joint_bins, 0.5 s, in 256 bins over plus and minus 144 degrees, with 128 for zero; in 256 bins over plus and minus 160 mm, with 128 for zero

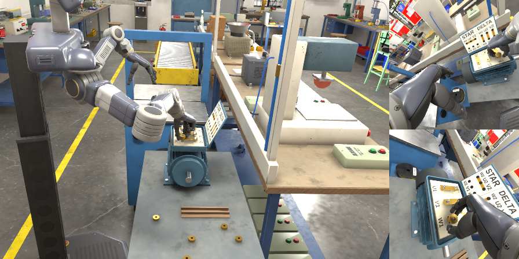R joints 53 78 -99 108 57 -53 33, 476 -128 992, -1 -1 -100, 86 52 -2, 31, tips 14 24 125, 24 69 126, 6 69 125, -10 41 62, -21 39 57. L joints -89 81 51 130 -85 -96 -35, 351 87 1182, 0 0 -100, -100 0 0, 96, tips 15 12 123, 21 -106 124, 4 -106 125, -13 -107 122, -28 -104 102. Torso joints 660. Base. Camera 10 -1350 1631, 36 83 -42, 93 -37 5

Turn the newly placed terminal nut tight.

128 131 127 124 142 134 109 16 128 135 127 128 123 127 128 123 128 128 127 131 128 128 130 128 128 128 128 128 128 128 255 128 128 128 128 128 128 128 128 128 128 128 128 128 128 128 128 128 128 128
